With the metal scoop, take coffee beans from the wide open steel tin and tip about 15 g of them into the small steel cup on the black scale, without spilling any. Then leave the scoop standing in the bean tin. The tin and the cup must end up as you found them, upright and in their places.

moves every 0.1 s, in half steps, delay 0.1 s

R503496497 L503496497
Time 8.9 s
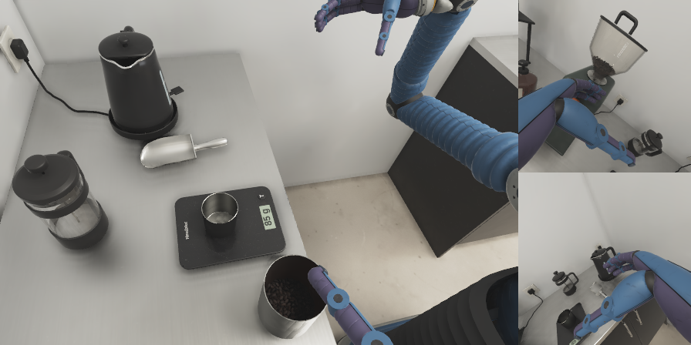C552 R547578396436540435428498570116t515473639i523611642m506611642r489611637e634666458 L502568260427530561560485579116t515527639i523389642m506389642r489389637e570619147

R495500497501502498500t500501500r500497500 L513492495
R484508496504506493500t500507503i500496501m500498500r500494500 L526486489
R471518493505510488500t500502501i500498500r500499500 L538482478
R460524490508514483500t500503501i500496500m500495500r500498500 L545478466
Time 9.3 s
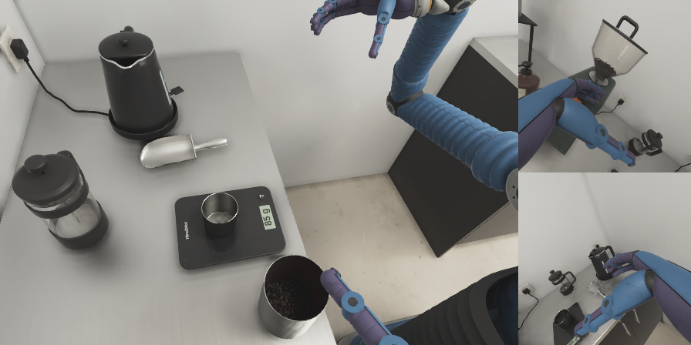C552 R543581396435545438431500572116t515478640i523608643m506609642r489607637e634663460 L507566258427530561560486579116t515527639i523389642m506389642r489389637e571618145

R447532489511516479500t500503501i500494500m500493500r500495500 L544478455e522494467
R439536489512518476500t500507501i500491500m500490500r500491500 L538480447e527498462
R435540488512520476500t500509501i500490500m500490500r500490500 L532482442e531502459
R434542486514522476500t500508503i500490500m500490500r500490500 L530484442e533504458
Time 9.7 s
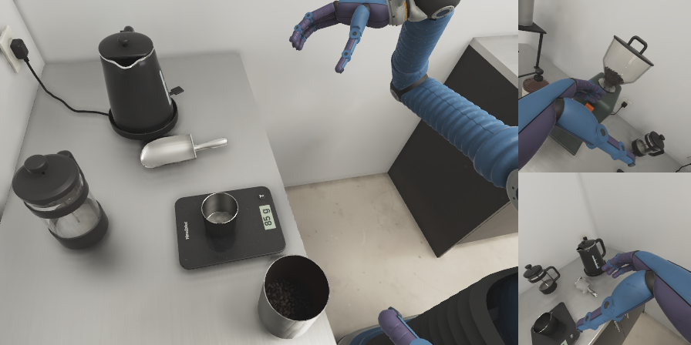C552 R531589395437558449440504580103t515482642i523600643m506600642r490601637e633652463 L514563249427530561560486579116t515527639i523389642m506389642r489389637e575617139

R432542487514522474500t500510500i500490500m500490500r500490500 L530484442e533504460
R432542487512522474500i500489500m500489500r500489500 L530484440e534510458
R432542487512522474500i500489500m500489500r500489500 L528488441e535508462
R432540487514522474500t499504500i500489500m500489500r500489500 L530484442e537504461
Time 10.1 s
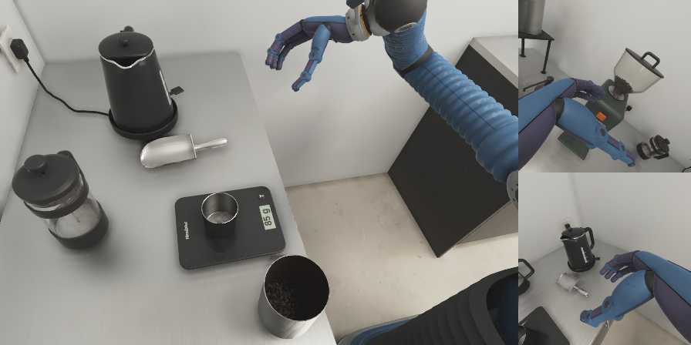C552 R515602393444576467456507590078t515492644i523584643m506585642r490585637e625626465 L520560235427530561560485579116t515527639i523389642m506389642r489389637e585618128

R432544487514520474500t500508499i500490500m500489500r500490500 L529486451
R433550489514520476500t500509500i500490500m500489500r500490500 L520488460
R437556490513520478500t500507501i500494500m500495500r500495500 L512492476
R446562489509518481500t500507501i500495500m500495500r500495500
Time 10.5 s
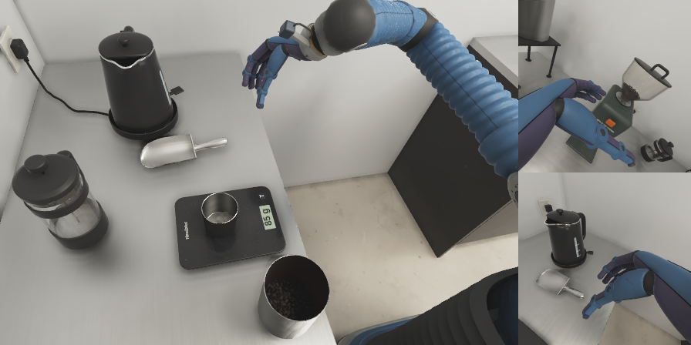C552 R502612392455587481470505595058t515500643i523573643m506572642r490574637e617608463 L524558227427530561560485579116t515527639i523389642m506389642r489388637e590619122

R452568492508514481500t500509501
R455570493508514483500t500510501e441450466 L504496499
R461564492509512485500t500503500i500496499m500498499
R464558491507510488500t500512501i499491497m500496498
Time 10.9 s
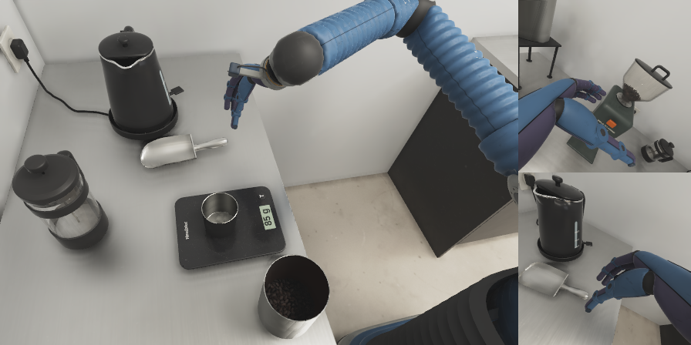C552 R490630391467594492483503598043t515511645i523569642m506569642r490570637e603591454 L524558226427530561560486579116t515527639i523389642m506389642r489388637e591619122

R471546493506508490500t500500499i500501500m500501500
R480534495504506493500t500501500i500502501m500501501
R489518497503504495500i501505501m500502501
hold
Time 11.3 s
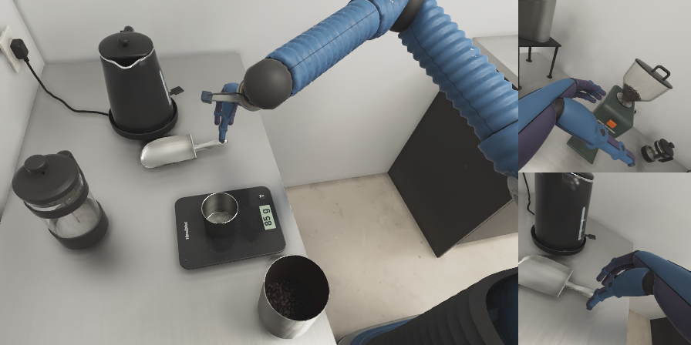C552 R485639390473596496488500599040t515513645i523568642m506569642r490570637e596586450 L524558226427530561560486579116t515527639i523389642m506389642r489388637e591619122

Ri500501500
hold
hold
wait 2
R503492497 L505496497
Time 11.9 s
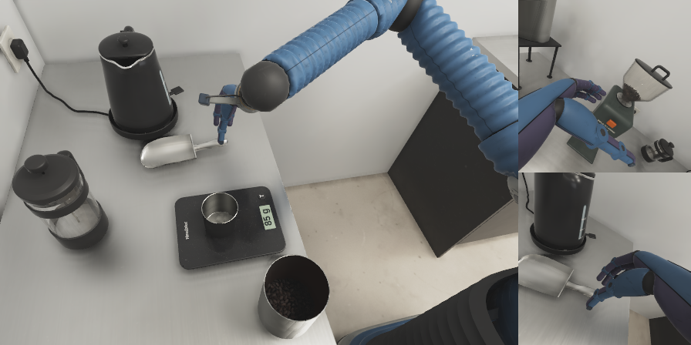C552 R485639390473596496488500599040t515514645i523569642m506569642r490570637e596586450 L525558226427530561560486579116t515527639i523389642m506389642r489388637e591619122

R505492497 L505494497
L505494497
hold
R502496499
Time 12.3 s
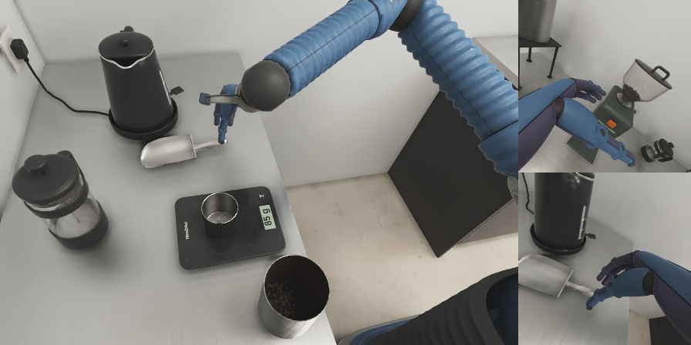C552 R485639390473596496488500599040t515514645i523569642m506569642r490570637e596586450 L525557226427530561560486579116t515527639i523389642m506389642r489388637e591618121

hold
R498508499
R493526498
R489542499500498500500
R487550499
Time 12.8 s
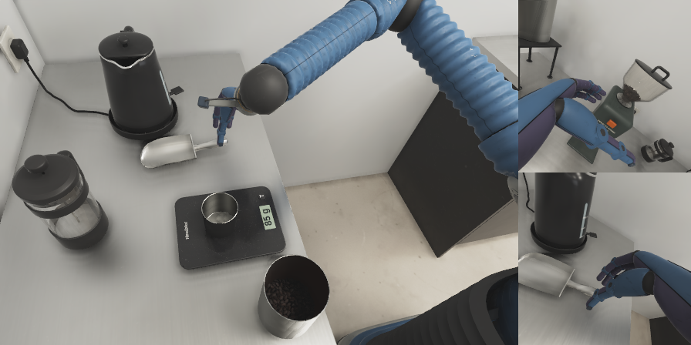C552 R484642390473596496488500599040t515514645i523569642m506569642r490570637e595586449 L525557226427530561560486579116t515527639i523389642m506389642r489388637e591618121

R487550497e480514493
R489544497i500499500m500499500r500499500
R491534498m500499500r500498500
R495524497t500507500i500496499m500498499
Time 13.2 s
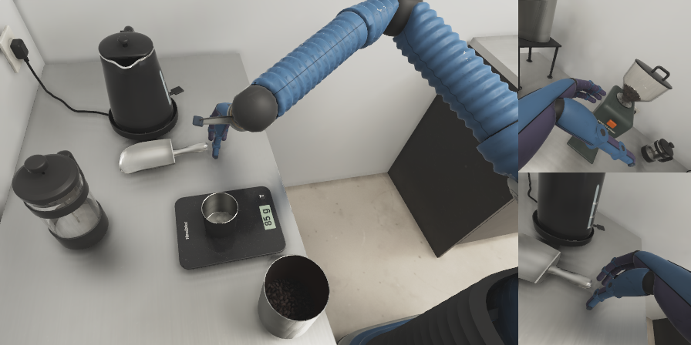C552 R481653389473596496487500599040t515514645i523569642m506569642r490570637e592589448 L525557226427530561560486579116t515527639i523389642m506389642r489388637e591618121

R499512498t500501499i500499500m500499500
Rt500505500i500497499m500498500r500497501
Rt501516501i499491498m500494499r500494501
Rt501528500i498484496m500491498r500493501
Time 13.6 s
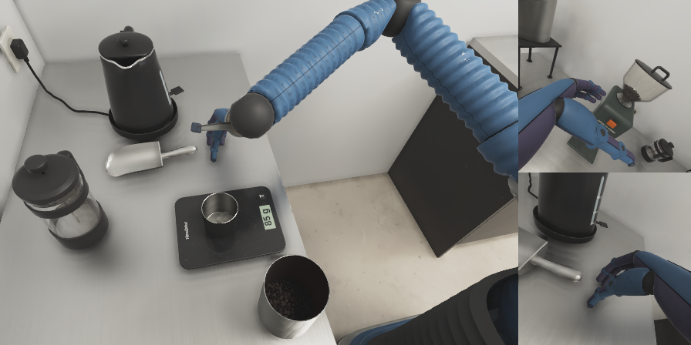C552 R480656390473596497487500599034t515517644i523566642m506567641r490568637e591589448 L525557226427530561560486579116t515527639i523389642m506389642r489388637e591618121

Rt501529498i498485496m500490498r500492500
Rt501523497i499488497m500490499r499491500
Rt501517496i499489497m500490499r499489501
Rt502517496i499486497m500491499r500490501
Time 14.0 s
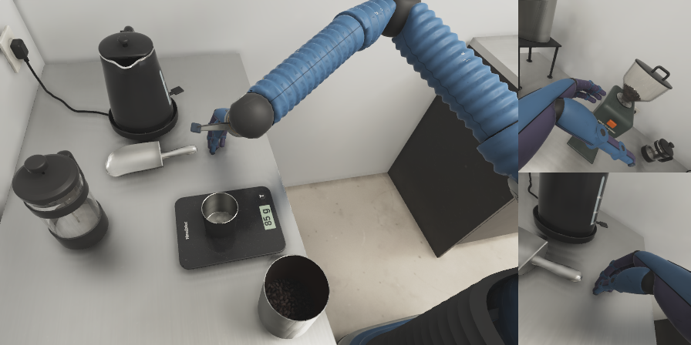C552 R480656390473596497487500599000t515543644i521553639m506555639r490560636e590589447 L525557226427530561560486579116t515527639i523389642m506389642r489388637e591619122

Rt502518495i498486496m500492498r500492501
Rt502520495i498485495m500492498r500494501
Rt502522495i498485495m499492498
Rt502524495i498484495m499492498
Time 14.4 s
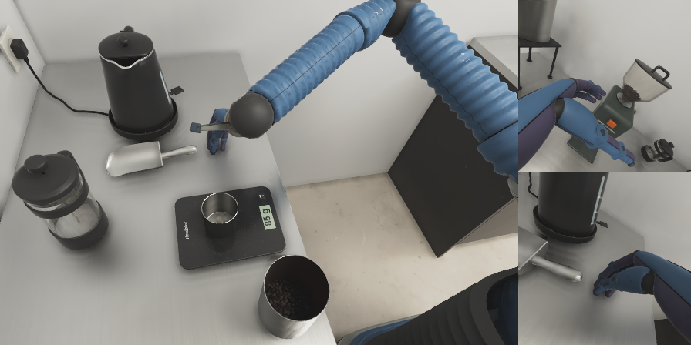C552 R480656390473596496487500599000t515541644i522549640m506549640r490546636e591589448 L525557226427530561560486579116t515527639i523389642m506389642r489388637e591618122

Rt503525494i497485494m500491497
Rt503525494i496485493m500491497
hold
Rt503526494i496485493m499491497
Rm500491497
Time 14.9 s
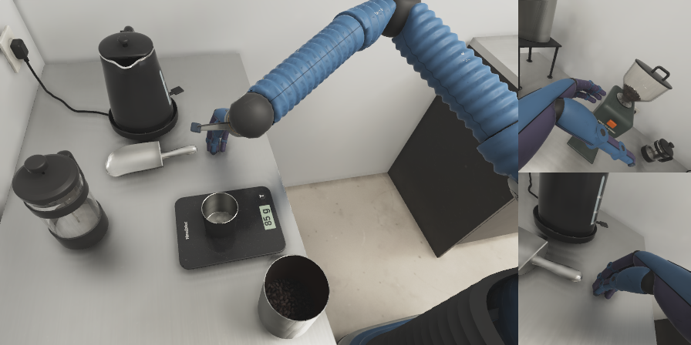C552 R480656390473596496487500599000t514541643i523546641m505547641r490545636e591589448 L525557226427530561560486579116t515527639i523389642m506389642r489388637e591618121

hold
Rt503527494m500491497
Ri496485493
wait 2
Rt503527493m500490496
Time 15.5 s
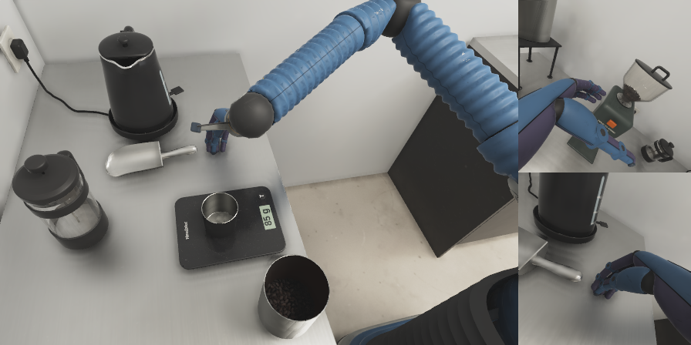C552 R480656390473596496487500599000t514542644i525543641m506547641r490545637e591589448 L525557226427530561560486579116t515527639i523389642m506389642r489388637e591618121

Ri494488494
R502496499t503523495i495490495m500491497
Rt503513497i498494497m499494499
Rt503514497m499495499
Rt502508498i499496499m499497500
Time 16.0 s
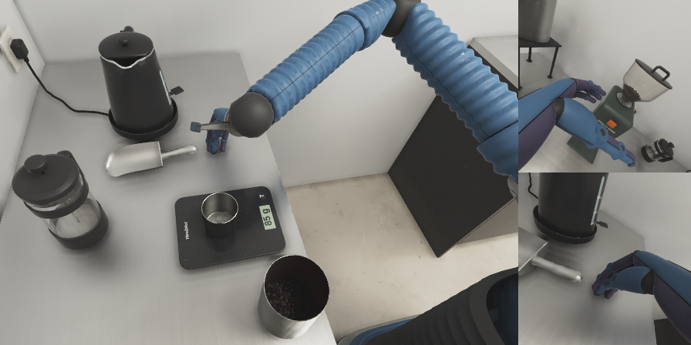C552 R480656390473596496487500599000t514541643i524544641m506546642r490545637e591589448 L525557226427530561560486579116t515527639i523389642m506389642r489388637e591618122

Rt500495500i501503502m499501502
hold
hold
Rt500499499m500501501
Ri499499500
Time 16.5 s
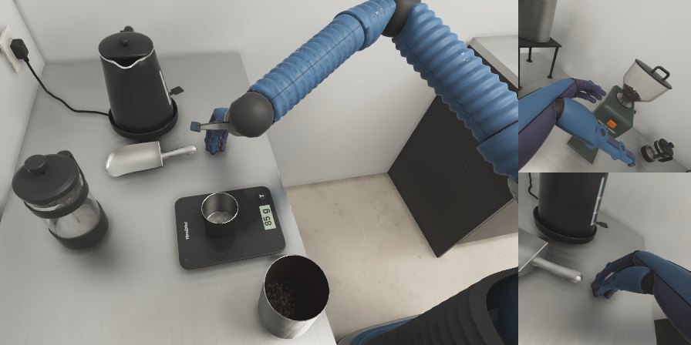C552 R480656390473596496487500599000t515540643i525547644m504546642r489546637e591589448 L525557226427530561560486579116t515527639i523389642m506389642r489388637e591618121

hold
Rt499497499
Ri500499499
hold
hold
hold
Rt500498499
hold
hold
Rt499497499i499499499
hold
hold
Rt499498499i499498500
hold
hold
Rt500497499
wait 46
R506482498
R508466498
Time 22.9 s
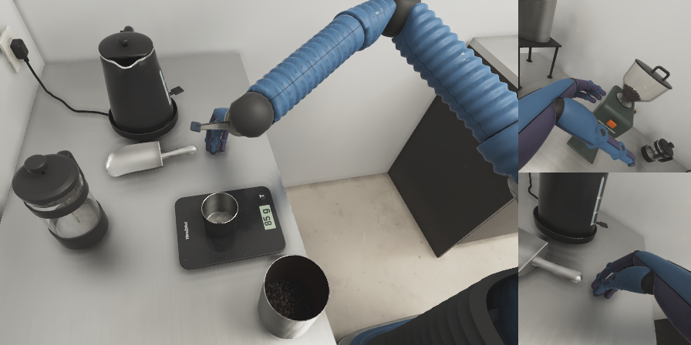C552 R480656390473596496487500599000t515540643i525547643m504546642r489546637e591588448 L525557226427530561560486579116t515527639i523389642m506389642r489388637e591618121

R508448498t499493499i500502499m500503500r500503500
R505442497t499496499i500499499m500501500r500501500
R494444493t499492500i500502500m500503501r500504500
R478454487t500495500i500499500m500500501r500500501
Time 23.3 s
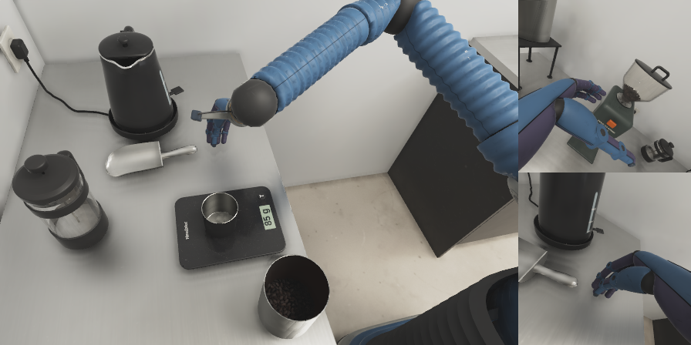C552 R481646389473596496487500599000t515540643i525548643m504548643r489547637e592585447 L525557226427530561560486579116t515527639i523389642m506389642r489388637e591618121

R464472481t500492500i499502500m500503500r500503500
R457490478t500497499i499499499m501499499r500499500
R455500479500502500500t500494500i499503499m501503499r500503499e453484463
R458500480t500497500i499500500m501500500r500501500
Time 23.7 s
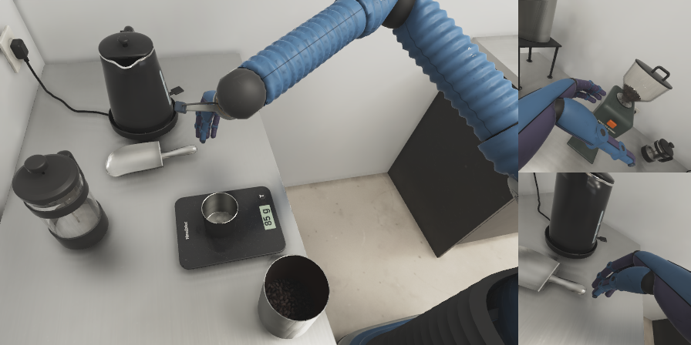C552 R473642386473596496487500599000t515536643i524549643m505550643r489549638e587580442 L525557226427530561560486579116t515527639i523389642m506389642r489388637e591618121

R464500482t500493500i499504500m500503500r500504500
R473498484501500502500t500491500i500506500m500505500r500506500
R487496491t500489501i500509500m501508500r500509500
Rt500487501i500510500m501510500r500510500
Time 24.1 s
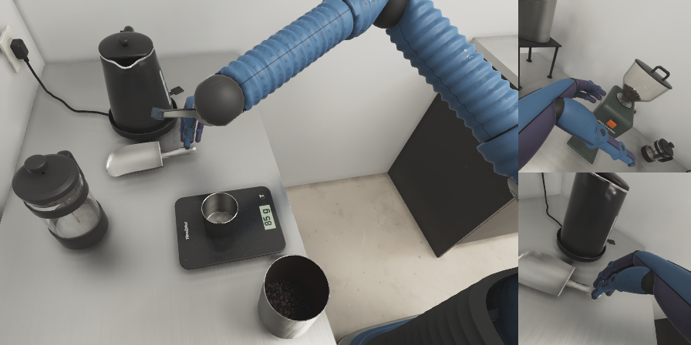C552 R465643382473596496488500599009t515531644i523554642m505555643r489555637e579577436 L525557226427530561560486579116t515527639i523389642m506389642r489388637e591618122

Rt500487500i499511500m500511499r500511500
Rt500489500i500510500m500510500r500510500
Rm500506500
Rt500499500i500501500m500501500r500501500
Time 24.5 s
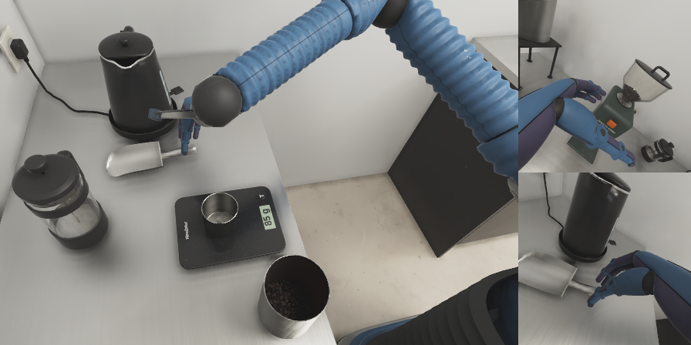C552 R465643382473596496488500599037t515515644i523567642m506568642r489568637e579577436 L525557226427530561560486579116t515527639i523389642m506389642r489388637e591618121

Rt500498500i500502500m500502500r500502500
Rt500496500i500504500m500504500r500504500
hold
hold
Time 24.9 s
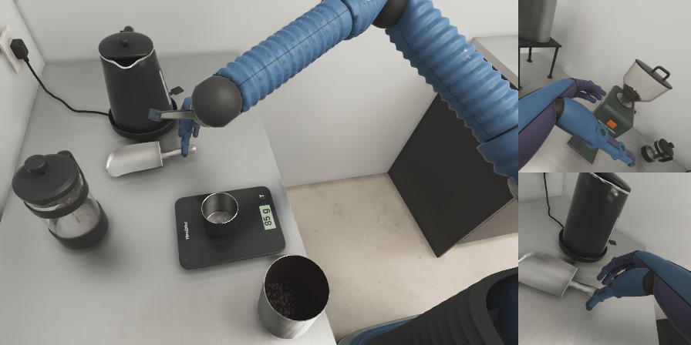C552 R464643382473596496488500599046t515511644i523572642m506572642r489573637e579577436 L525557226427530561560486579116t515527639i523389642m506389642r489388637e591618121

hold
hold
R499504498
R498518499
R493530498
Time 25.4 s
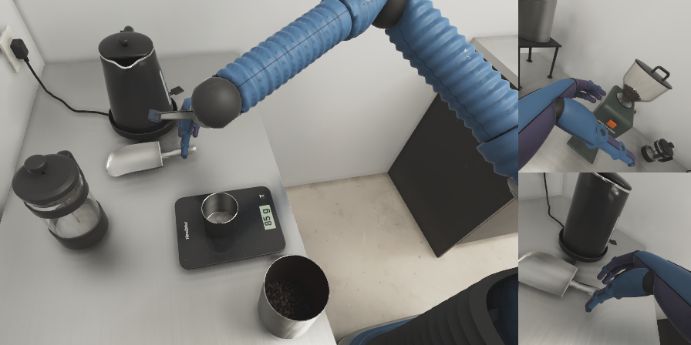C552 R464645382473596496488500599048t515510644i523572642m506572642r489573637e579578436 L525557226427530561560486579116t515527639i523389642m506389642r489388637e591618121

R491536498t500499500
R491536498t500501500r500499500
R491532498t500499500i500499500m500499500
R495526497t500503500i500496500m500496500r500496500
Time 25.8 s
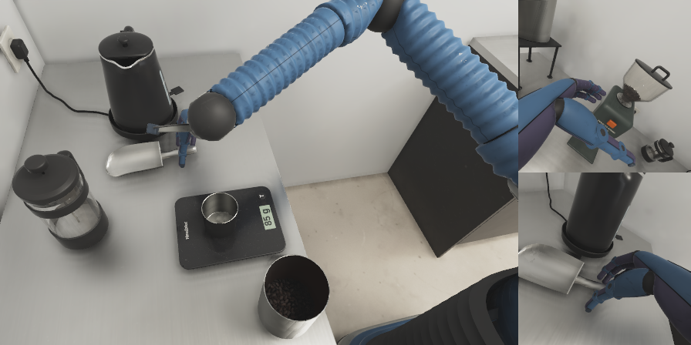C552 R462652382473596496488500599048t515510644i523572642m506572642r489573637e577579435 L525557226427530561560486579116t515527639i523389642m506389642r489388637e591618122

R497520497t500504500r500496500
R497510497
R499502498i500498500m500499500
R501502498500498500500t500508501i499494499m500497500
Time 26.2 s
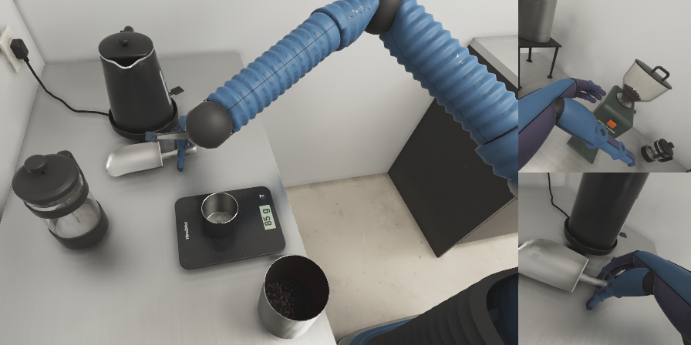C552 R461656382473596497488500599040t515514644i523568642m506568642r489569637e575580433 L525557226427530561560486579116t515527639i523389642m506389642r489388637e591618121

Rt500501500i499500500m500500501
Ri500499500
Rt500500499i501498500m500498500r500497500
Rt500504500i501495500m500496501r500496500
Rt500505500i500495500
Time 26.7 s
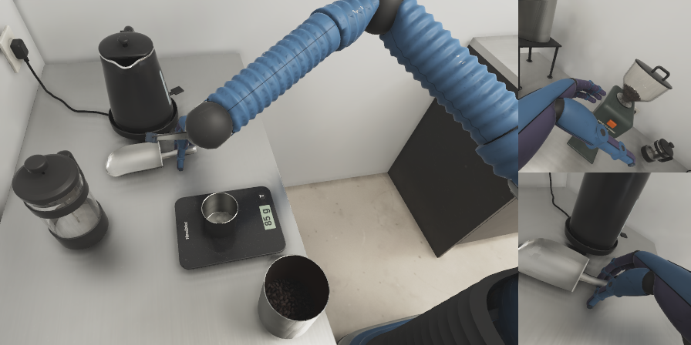C552 R460656382473596497487500599036t515516644i523565642m506567642r489569637e575580433 L525557226427530561560486579116t515527639i523389642m506389642r489388637e591618122

Rt500505500i500495500m500496500r500496501
Rt500505500i500495500m500495500r500496501
Rt500505500i500495500r500496500
Rt499500500i499500500m500496501r500495500
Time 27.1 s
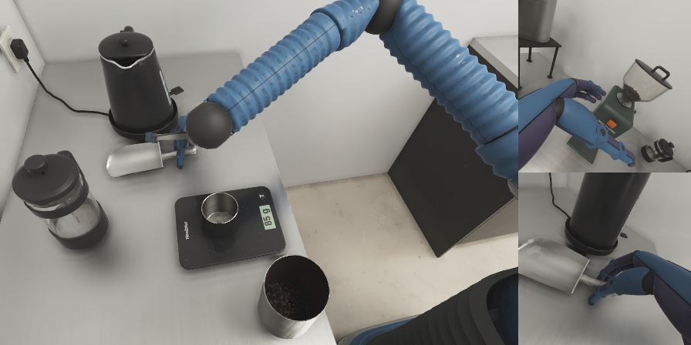C552 R460656382473596497487500599024t515522644i523559642m506562642r490564637e575580433 L525557226427530561560486579116t515527639i523389642m506389642r489388637e591618122

Rm500496501r500495500
R504500499t500499500m500496501
Rm500495501r500496500
Rm500495500r500496500
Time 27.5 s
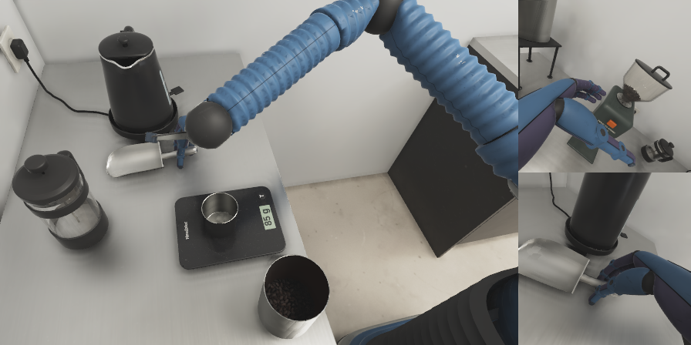C552 R460656382473596497487500599021t515522644i523559642m506556642r490558637e575580433 L525557226427530561560486579116t515527639i523389642m506389642r489388637e591618122

Rm500495500r500496500
Rm500495500r500496500
Rm500495500r500496500
Rm500495500r500496500
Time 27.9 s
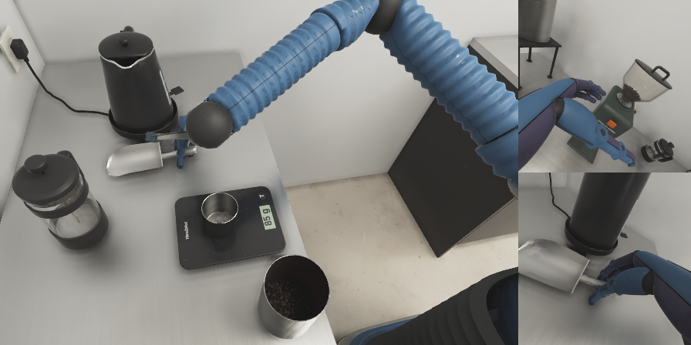C552 R460656382473596497487500599019t515522644i523559642m507552642r490553637e575580433 L525557226427530561560486579116t515527639i523389642m506389642r489388637e591618122

Rm499495500r500496500
Rm499495500r500496500
Rt500507500i500496499m499498499r500499500
Rt500508500m500499499
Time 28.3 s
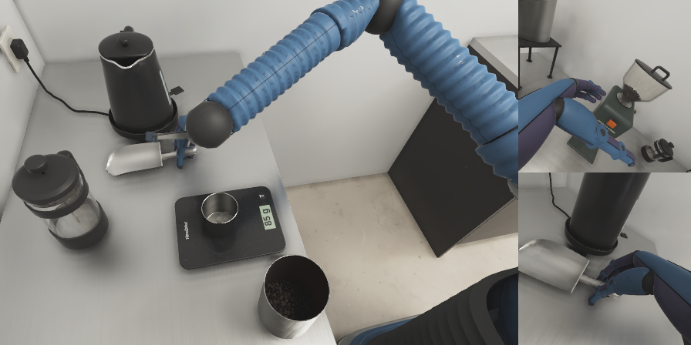C552 R460656382473596496487500599018t515521644i523559642m506549642r490549638e575580433 L525557226427530561560486579116t515527639i523389642m506389642r489388637e591618122

hold
Rt500506500i500497499m500498499r500499500
Rt500506500i499496498m500497499
Rt500507500i499495498m500496499
Rt500508500
Rt500510500i500494498
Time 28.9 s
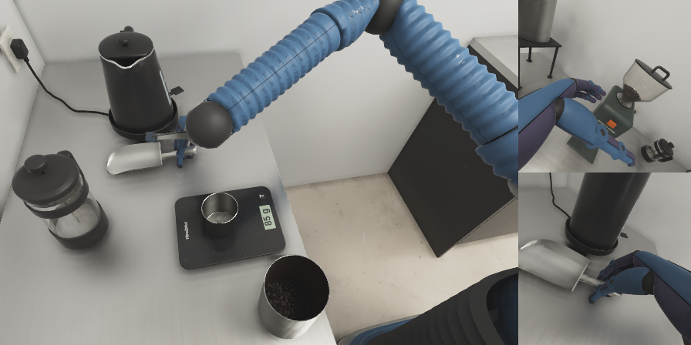C552 R460656382473596496487500599014t516525645i523557642m506549642r490549637e575580433 L525557226427530561560486579116t515527639i523389642m506389642r489388637e591618122

hold
Rt500511500i499493498m500496498
hold
Rt499512500i498492497m500495498r500498500
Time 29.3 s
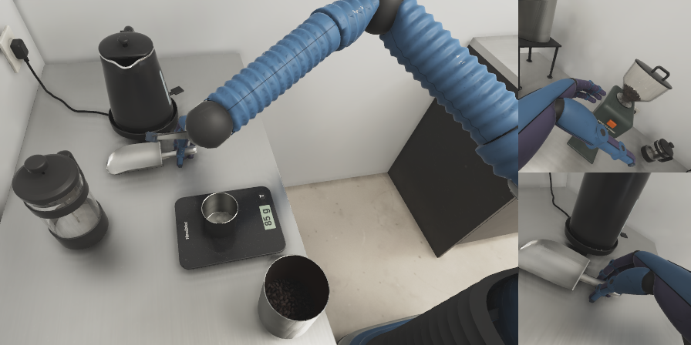C552 R460656382473596496487500599012t516527645i523557642m506549642r490549637e575580433 L525557226427530561560486579116t515527639i523389642m506389642r489388637e591618122

Rt499512499i499491496m499494497
hold
Rt500513499i499490496
Rt500515499i498489496m500494497
hold
